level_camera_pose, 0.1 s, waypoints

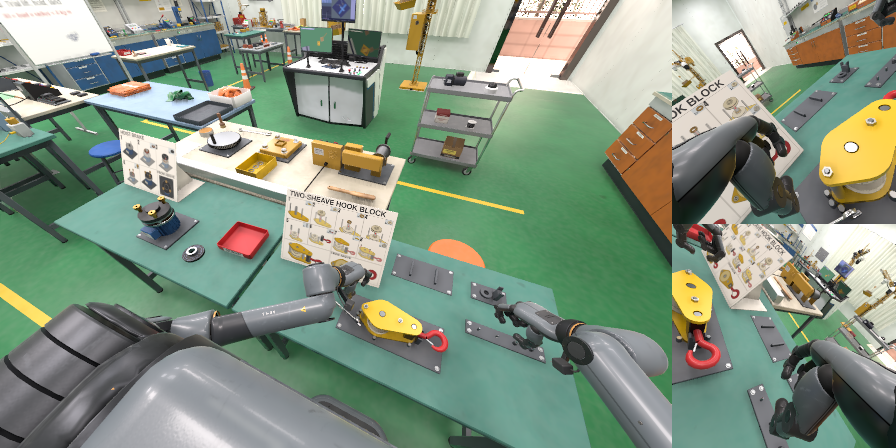R 465 633 203, -1 100 1, -21 -1 98, 14, tips 17 25 108, 26 68 109, 6 43 75, -13 40 67. L 71 671 340, 18 98 -2, -64 10 -76, 15, tips 17 -23 108, 26 -65 109, 6 -43 75, -13 -40 67. Base. Camera 1577, 0 73 68, 100 0 0
R616658301499600501479499598014t500500500i500500500m500500500r500500500 L518668335518598498436510424015t500500500i500500500m500500500r500500500 B500500500

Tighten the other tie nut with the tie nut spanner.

R616658301498600500479500598015m500500499 L518668335518598498436510424013t500497500i500499500
